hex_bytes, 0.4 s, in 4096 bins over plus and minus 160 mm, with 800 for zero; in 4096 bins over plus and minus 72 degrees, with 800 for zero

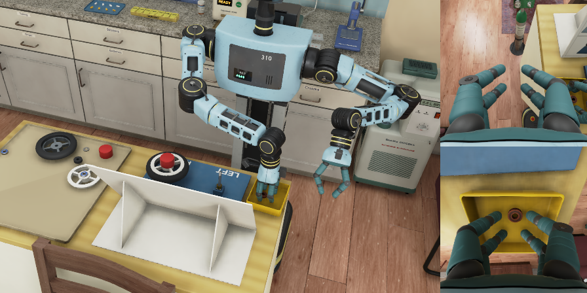R 201 1090 1061, 5 100 -2, 34 0 94, 37, tips 18 -26 131, 19 27 131, -19 20 131, -19 -19 132. L 361 971 962, -21 76 -61, -95 0 32, 24, tips 19 20 130, 19 -21 131, -19 -20 131, -19 20 131. Base. Camera 1112, 3 64 76, 100 -4 0

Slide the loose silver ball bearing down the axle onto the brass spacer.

7FB7F57BD800800800BA380081A7F68007CE802800800800800800800800800800800800800C8A800800800800800800800800800800800800800800800
